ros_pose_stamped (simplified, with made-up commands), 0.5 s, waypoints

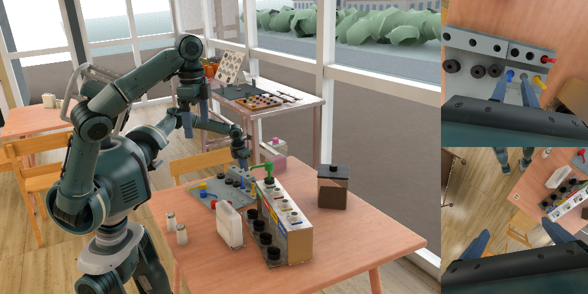R 406 -94 1466, 0 0 -100, 0 100 0, 110. L 305 690 952, 12 13 -98, 75 -66 0, 29. Base. Camera 788 -996 1804, -31 87 -38, 95 30 -8
right_pose: {position: {x: 0.4055, y: -0.0936, z: 1.4659}, orientation: {x: 0.000, y: -1.000, z: 0.000, w: 0.001}}
right_gripper: {position: 0.1100}
left_pose: {position: {x: 0.3048, y: 0.6897, z: 0.9520}, orientation: {x: -0.906, y: -0.413, z: -0.081, w: 0.036}}
left_gripper: {position: 0.0293}
base: {forward: 0.0000, left: 0.0000, turn_left: 0.000}

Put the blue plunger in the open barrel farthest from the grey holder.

right_pose: {position: {x: 0.4058, y: -0.0937, z: 1.4663}, orientation: {x: 0.000, y: -1.000, z: 0.000, w: 0.000}}
left_pose: {position: {x: 0.2894, y: 0.6842, z: 0.9324}, orientation: {x: -0.905, y: -0.416, z: -0.079, w: 0.036}}
base: {forward: -0.0002, left: 0.0000, turn_left: 0.000}
